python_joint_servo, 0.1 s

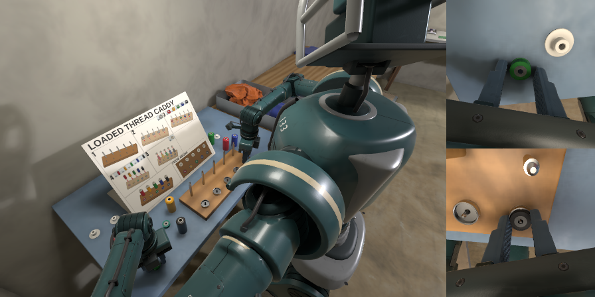R joints 67 45 -90 132 67 -88 68, 302 -134 44, 1 1 -100, 32 -95 -1, 24. L joints 68 87 -96 127 72 -69 22, 296 361 19, 0 0 -100, -36 -93 0, 34. Torso joints 401. Base. Camera 13 424 656, 44 -60 -67, -81 -59 0
right.servo_j([1.171, 0.786, -1.563, 2.297, 1.171, -1.543, 1.188])
right.gripper.move(0.024)
left.servo_j([1.187, 1.525, -1.673, 2.220, 1.249, -1.199, 0.388])
left.gripper.move(0.034)
torso.move(0.401)
base.move(0.000, 0.000, 0.000)

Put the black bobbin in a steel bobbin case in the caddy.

right.servo_j([1.170, 0.786, -1.564, 2.296, 1.168, -1.541, 1.187])
right.gripper.move(0.034)
left.gripper.move(0.018)
